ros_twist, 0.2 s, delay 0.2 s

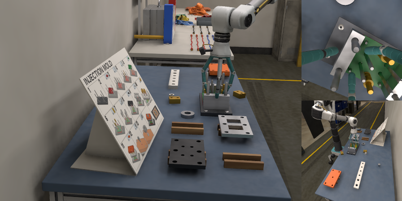R 502 -331 77, 2 1 -100, -4 -100 -1, 57, tips 0 -35 199, 30 17 199, -30 18 199. Base. Camera 625 1095 532, 9 -94 -33, -100 -10 1

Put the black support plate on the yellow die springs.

twist: {linear: {x: 0.017, y: 0.074, z: 0.107}, angular: {x: -0.02, y: 0.02, z: 0.26}}
gripper: {position: 0.110}
thumb: {thumb_x: 0.000, thumb_y: -0.056, thumb_z: 0.000}
index: {index_x: 0.051, index_y: 0.030, index_z: 0.001}
middle: {middle_x: -0.051, middle_y: 0.032, middle_z: 0.000}
cmd_vel: {linear: {x: 0.000, y: 0.000}, angular: {z: 0.00}}
